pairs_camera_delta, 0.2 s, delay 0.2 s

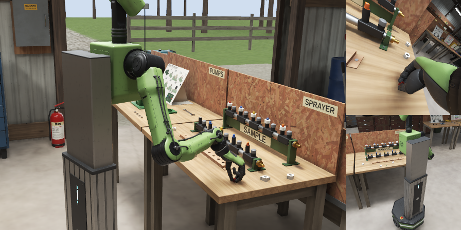R 268 278 1745, -2 96 27, 100 1 1, 4, tips 15 38 125, 24 56 125, 7 57 127, -10 40 64. Base. Camera 743, 2 -96 -27

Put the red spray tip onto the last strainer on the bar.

position x=+0 y=-4 z=-1 rotation rx=+0.0 ry=+0.5 rz=+0.2 grip=-3 thumb thumb_x=+0 thumb_y=+8 thumb_z=-2 index index_x=-1 index_y=-3 index_z=-1 middle middle_x=-1 middle_y=-6 middle_z=-3 ring ring_x=+0 ring_y=+1 ring_z=-3 | base forward=+0 left=+0 turn_left=+0.0
